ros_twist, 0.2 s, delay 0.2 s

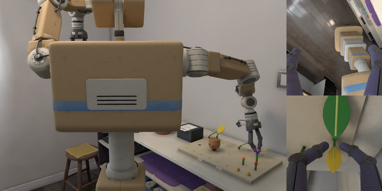R 257 -658 58, -22 -16 -96, 60 -80 0, 19, tips 0 -18 146, 0 17 146. L 403 244 505, 0 0 -100, 0 -100 0, 126, tips 0 75 146, 0 -74 147. Base. Camera -868 -85 565, 98 0 -20, 0 -100 -1

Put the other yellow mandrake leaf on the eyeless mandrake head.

right_twist: {linear: {x: 0.003, y: -0.004, z: -0.051}, angular: {x: 0.00, y: 0.00, z: 0.00}}
right_gripper: {position: 0.021}
right_thumb: {thumb_x: 0.000, thumb_y: 0.000, thumb_z: 0.000}
right_index: {index_x: 0.000, index_y: 0.000, index_z: 0.000}
left_twist: {linear: {x: 0.000, y: 0.000, z: 0.000}, angular: {x: 0.00, y: 0.00, z: 0.00}}
left_gripper: {position: 0.126}
left_thumb: {thumb_x: 0.000, thumb_y: 0.000, thumb_z: 0.000}
left_index: {index_x: 0.000, index_y: 0.000, index_z: 0.000}
cmd_vel: {linear: {x: 0.000, y: 0.000}, angular: {z: 0.00}}
